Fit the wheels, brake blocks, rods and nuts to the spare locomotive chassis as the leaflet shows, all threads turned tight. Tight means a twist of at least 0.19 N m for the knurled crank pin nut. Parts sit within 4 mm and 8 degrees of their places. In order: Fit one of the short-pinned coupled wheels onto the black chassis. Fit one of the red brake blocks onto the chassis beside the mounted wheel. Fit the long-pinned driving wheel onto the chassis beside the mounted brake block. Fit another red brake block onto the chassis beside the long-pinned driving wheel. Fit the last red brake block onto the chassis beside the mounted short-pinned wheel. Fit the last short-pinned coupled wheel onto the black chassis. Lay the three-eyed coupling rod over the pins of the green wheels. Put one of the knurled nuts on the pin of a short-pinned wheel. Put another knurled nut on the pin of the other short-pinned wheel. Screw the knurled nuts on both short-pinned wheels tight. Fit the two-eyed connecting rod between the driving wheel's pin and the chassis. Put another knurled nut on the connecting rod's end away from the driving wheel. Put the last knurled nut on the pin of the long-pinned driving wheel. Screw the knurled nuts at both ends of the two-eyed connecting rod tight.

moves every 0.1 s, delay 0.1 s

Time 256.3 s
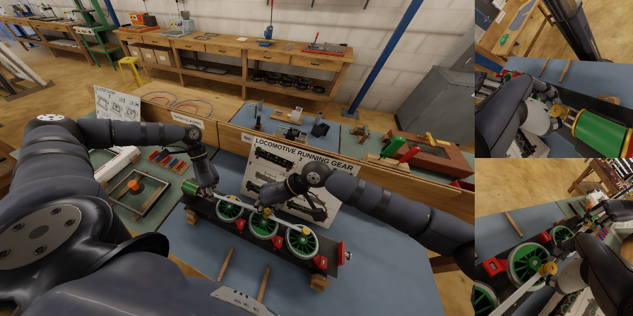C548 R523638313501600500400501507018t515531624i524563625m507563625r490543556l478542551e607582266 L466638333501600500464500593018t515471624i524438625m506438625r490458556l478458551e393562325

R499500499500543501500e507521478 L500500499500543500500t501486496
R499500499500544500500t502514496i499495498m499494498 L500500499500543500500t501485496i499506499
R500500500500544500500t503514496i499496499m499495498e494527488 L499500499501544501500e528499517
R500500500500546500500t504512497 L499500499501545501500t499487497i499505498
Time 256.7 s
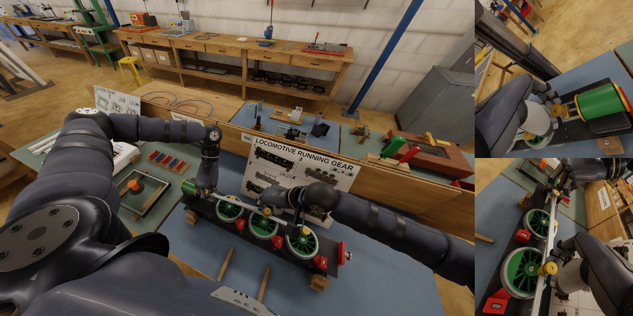C548 R523638313500600500425500566018t514530624i524563625m506563625r490543556l478542551e611588257 L466638333501600500529500596017t516470624i524438625m506438625r490457556l478458551e406563334

R499500500500548500500 L499500499500547500500t499488497m501504499
R499500501500549499500t502511497m500495498 L499500499500548500500t499489497e522498510
R499500501500550499500 L499500499501548500500t499490497i499504499m500503499
R499500500500541499500 L499500499501539500500
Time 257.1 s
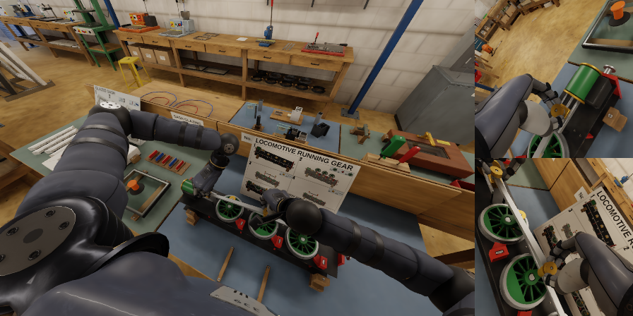C548 R523638313499600500488500599018t515530624i524563625m506563624r490543556l478542551e602602257 L466638334500600500585500553018t516470624i524437625m506437625r490457556l478458551e416563340

R500499500500521499500 L499500499500520500500t499491497
Rm500496499
R500500500t503511497 L499500499t499489497
L499500499501500500500t499487497m500504499
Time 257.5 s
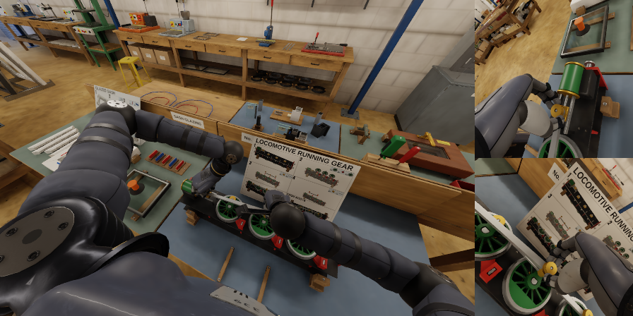C548 R523638313499600500515500599018t515530624i524563625m506563625r490543556l478542551e593609259 L466638333500600499596500528018t516471624i524437625m506438625r490457556l478458551e420562341

Ri499496499 Li499505499
hold
Rt501506498i499498499m500498499 Lt500493498i500503499m500502499
Rt500501500i500499500m500499500 Lt500499500i500500499m500500499
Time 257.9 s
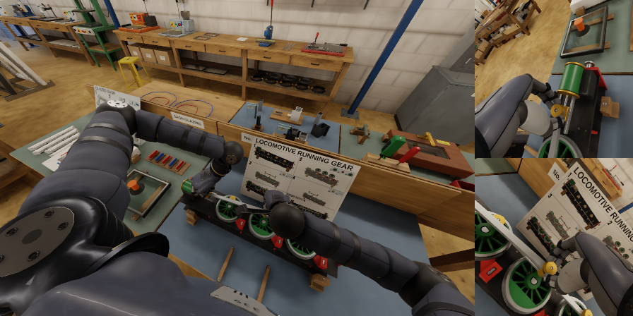C548 R523638313500600500515500599019t515529624i524564625m506563625r490543556l478542551e593608259 L466638333500600500596500528019t516471624i524437625m506438625r490457556l478458551e420562341

Rt500499500i500501500m500501500 Lt500501500i500498500m500499500
Rt500498500i500503500m500503500 Lt500502500i500497500m500497500
Rt500497500i500504500m500504500 Lt500503499i500496500m500496500
Rt500495500i500504500m500505500r500499502l500499501 Lt499504499i500495500m500494500r500501502l500501501
R500500500t500496500i500503500r500498504l500498504 Lr500502504l500501504
